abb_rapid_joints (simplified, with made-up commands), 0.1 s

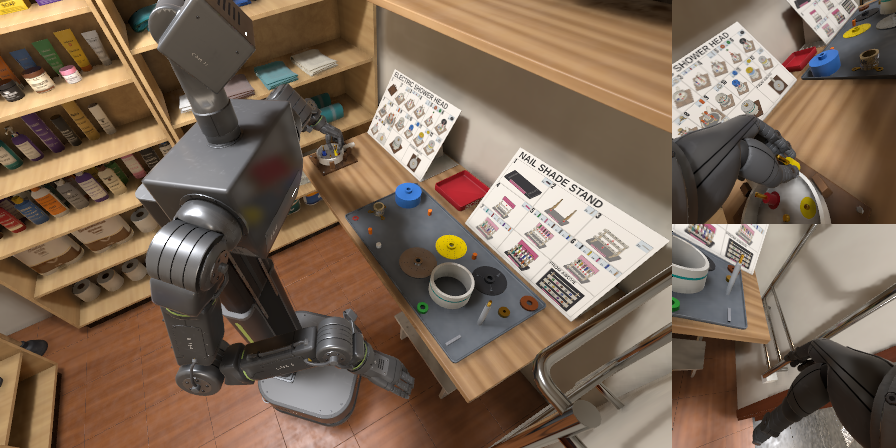R joints -17 18 -9 131 3 -75 19, 380 -199 139, 0 0 -100, 100 0 0, 81, tips 13 -10 103, 18 89 104, 3 90 105, -11 90 102, -24 88 86. L joints -51 28 67 63 99 -68 -72, 18 641 93, 5 -16 -99, -96 -27 0, 7, tips 13 -28 105, 20 -47 106, 5 -48 106, -8 -35 49, -18 -34 44. Torso joints 931. Base. Camera 415 -419 925, -26 60 -75, 96 27 -11
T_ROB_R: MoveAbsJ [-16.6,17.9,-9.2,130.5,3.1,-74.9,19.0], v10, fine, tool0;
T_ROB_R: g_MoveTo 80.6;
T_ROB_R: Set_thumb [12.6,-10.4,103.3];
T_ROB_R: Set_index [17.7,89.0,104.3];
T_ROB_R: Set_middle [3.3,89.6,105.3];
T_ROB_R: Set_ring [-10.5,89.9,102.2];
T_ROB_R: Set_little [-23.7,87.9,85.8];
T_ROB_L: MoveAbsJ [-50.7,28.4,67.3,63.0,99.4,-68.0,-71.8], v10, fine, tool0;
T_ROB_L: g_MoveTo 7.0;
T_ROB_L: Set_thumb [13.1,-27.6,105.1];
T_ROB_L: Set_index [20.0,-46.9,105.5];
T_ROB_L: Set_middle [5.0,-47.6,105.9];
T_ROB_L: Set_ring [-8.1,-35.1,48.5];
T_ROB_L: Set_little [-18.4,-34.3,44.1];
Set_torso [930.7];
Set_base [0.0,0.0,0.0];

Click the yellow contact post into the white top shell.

T_ROB_R: Set_thumb [12.5,-10.3,103.3];
T_ROB_L: MoveAbsJ [-48.3,31.6,66.4,48.8,102.3,-68.7,-81.5], v600, fine, tool0;
T_ROB_L: g_MoveTo 0.0;
T_ROB_L: Set_thumb [12.1,-36.6,102.1];
T_ROB_L: Set_index [19.1,-43.1,104.2];
T_ROB_L: Set_middle [4.8,-42.0,103.3];
T_ROB_L: Set_ring [-8.2,-35.2,48.3];
T_ROB_L: Set_little [-18.1,-34.3,44.8];
Set_base [0.0,0.2,0.0];
